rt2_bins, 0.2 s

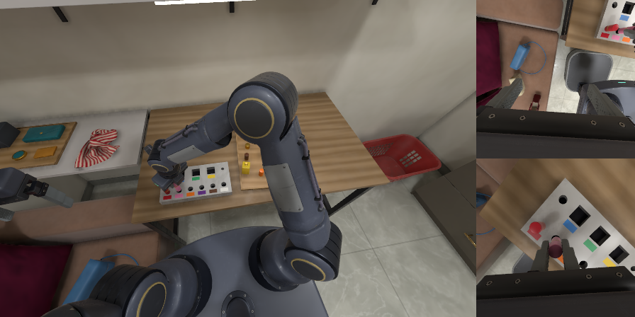R 391 147 106, 18 16 -97, 68 -73 0, 20. L 271 385 322, 0 0 -100, 0 -100 0, 110. Camera 41 -15 704, 55 -14 -83, -24 -97 0

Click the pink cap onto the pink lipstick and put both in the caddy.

0 128 128 125 128 128 128 255 128 128 128 128 128 128 0
